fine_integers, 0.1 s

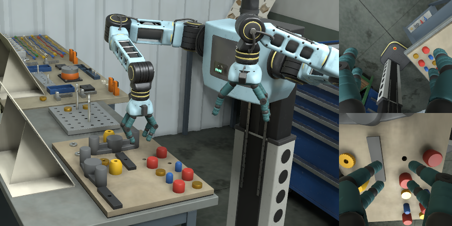R 410 -123 108, -1 -1 -100, -95 33 0, 39, tips 19 -28 131, 19 28 132, -19 28 131, -19 -28 131. L 433 317 334, 0 0 -100, 57 -82 0, 112, tips 19 66 131, 19 -66 131, -19 -66 131, -19 66 131. Base. Camera 1522 1199 831, -64 -68 -35, -74 67 5
41037,-12343,10831,18188,-25486,81,3937,1858,-2792,13132,1857,2766,13154,-1857,2758,13136,-1857,-2786,13081,43348,31722,33405,-29999,-9319,-2,11170,1857,6611,13104,1857,-6610,13103,-1857,-6609,13103,-1857,6615,13101,0,0,0

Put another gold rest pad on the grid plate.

41359,-5002,9280,18854,-25134,48,3891,1858,-2775,13130,1857,2815,13146,-1857,2807,13129,-1857,-2795,13075,43342,31730,33398,-30009,-9322,9,11170,1857,6611,13104,1857,-6610,13103,-1857,-6609,13103,-1857,6615,13101,-8,7,1
